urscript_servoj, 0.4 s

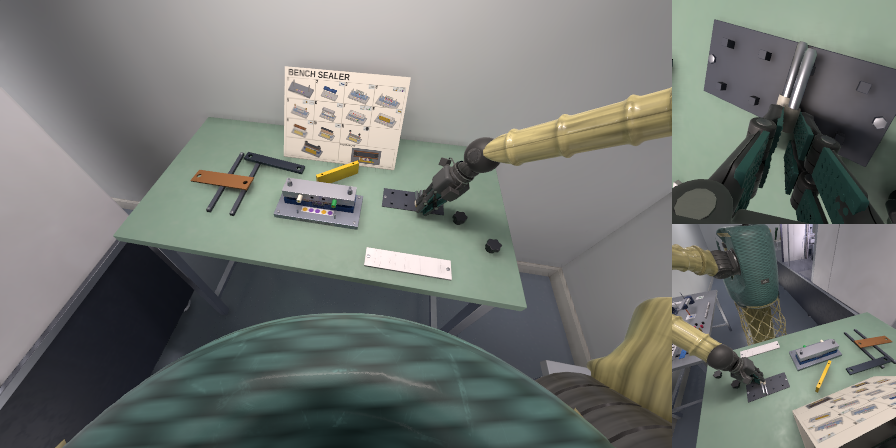R joints 126 51 21 112 -54 -29 36, 663 -313 33, 9 38 -92, -21 -90 -39, 13. Torso joints 716. Base. Head -3 54. Camera 123 -5 695, 59 -3 -81, -5 -100 0
servoj([2.1981, 0.8860, 0.3595, 1.9571, -0.9458, -0.5075, 0.6219])
rq_move(225)
set_torso([0.716])
set_base([0.000, 0.000, 0.0000])
set_head([-0.0548, 0.9404])

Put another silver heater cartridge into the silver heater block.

servoj([2.2942, 0.8397, 0.3431, 2.0122, -0.9519, -0.5332, 0.7101])
rq_move(236)
set_torso([0.715])
